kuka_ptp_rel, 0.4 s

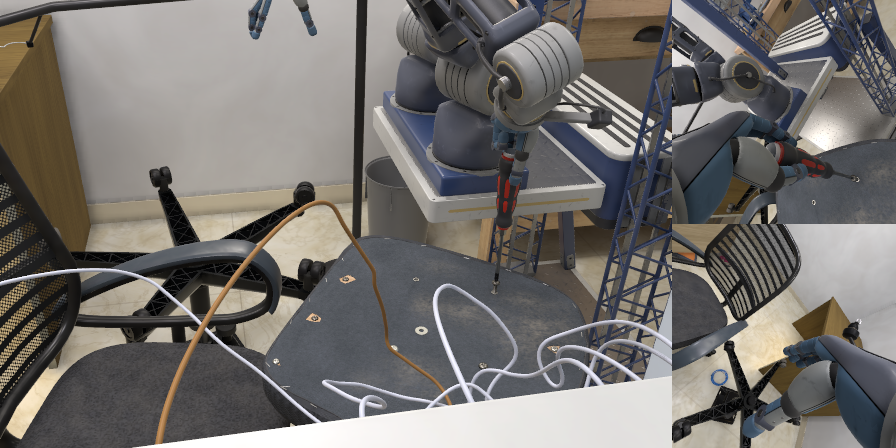R joints -18 -14 11 132 -28 32 50, 521 7 951, 0 0 -100, 100 0 0, 81, tips 13 -10 103, 18 89 104, 3 90 105, -11 90 102. L joints 22 38 -73 113 -162 -93 -35, 257 427 865, -1 -4 -100, 28 96 -5, 21, tips 13 -21 104, 20 -53 105, 6 -55 105, -8 -36 47. Torso joints 360. Camera 651 1224 1289, -16 -84 -51, -98 18 1

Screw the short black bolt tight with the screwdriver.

R: PTP_REL {A1 -0.02, A2 -0.03, A3 -0.04, A4 -0.01, A5 0.05, A6 0.03, A7 -0.06}
L: PTP_REL {A1 7.83, A2 2.47, A3 -7.09, A4 4.46, A5 22.11, A6 -8.55, A7 26.12}
L: GRIP(5.3)
